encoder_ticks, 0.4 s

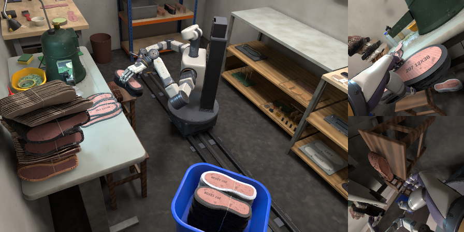R joints 72 52 -77 105 -42 40 -72, 519 -25 538, -3 95 31, 11 31 -94, 47, tips 15 16 124, 21 78 125, 4 78 125, -13 78 122, -28 80 110. L joints 156 80 -108 116 62 -105 57, 436 488 762, 28 25 -93, -70 -60 -38, 82, tips 16 -5 125, 21 -108 123, 4 -96 126, -13 -94 122, -28 -100 105. Torso joints 141. Base. Camera 63 1874 1706, 4 -76 -65, -99 -11 6
2863,2641,1166,3244,1567,2506,1230,47,15,16,124,21,78,125,4,78,125,-13,78,122,-28,80,110,3819,2962,818,3371,2753,857,2695,82,16,-5,125,21,-108,123,4,-96,126,-13,-94,122,-28,-100,105,141,0,0,2048

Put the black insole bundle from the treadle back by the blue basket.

2863,2642,1166,3244,1567,2505,1230,47,15,16,124,21,77,125,4,78,125,-13,78,122,-28,79,110,3819,2961,818,3370,2753,856,2694,67,17,-36,122,20,-96,126,4,-83,125,-13,-94,122,-28,-100,105,141,-57,85,2114
